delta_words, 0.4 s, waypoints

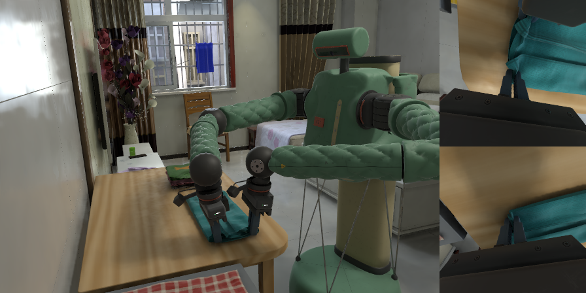R -30 477 880, 9 99 12, -29 -8 95, 7. L 73 476 911, -14 99 5, -28 -8 96, 6. Camera 493, -1 24 97, 100 5 0

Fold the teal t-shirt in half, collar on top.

R left 2 up 11 away 3 tipaway 0 open 1 L left 1 up 11 away 4 tipnear 1 open 1
